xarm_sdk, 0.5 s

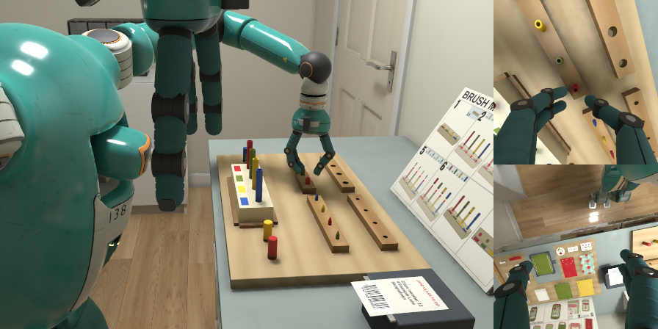R 321 -354 373, 0 0 -100, 0 100 0, 126, tips 0 -75 146, 12 74 147, -12 74 147. L 489 325 82, 0 0 -100, 93 -38 0, 26, tips 0 22 145, 12 -20 146, -12 -21 146. Base. Camera 378 -688 493, -3 93 -37, 100 4 1
right.set_servo_cartesian([321.1, -354.3, 373.3, 179.8, 0.2, 179.9])
right.set_gripper_position(850)
right.move_thumb(0.0, -74.9, 145.6)
right.move_index(11.5, 73.6, 146.7)
right.move_middle(-11.5, 73.6, 146.7)
left.set_servo_cartesian([488.5, 325.2, 82.4, 179.8, 0.2, 67.8])
left.set_gripper_position(175)
left.move_thumb(0.0, 22.1, 145.4)
left.move_index(11.5, -20.5, 146.3)
left.move_middle(-11.5, -21.3, 146.5)
base.move(0.0, 0.0, 0.0)

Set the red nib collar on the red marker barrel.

left.set_servo_cartesian([487.8, 325.7, 63.9, 179.8, 0.1, 67.8])
left.set_gripper_position(110)
left.move_thumb(0.0, 17.1, 145.4)
left.move_index(11.5, -16.5, 146.3)
left.move_middle(-11.5, -16.3, 146.5)
base.move(-0.2, 0.1, 0.0)
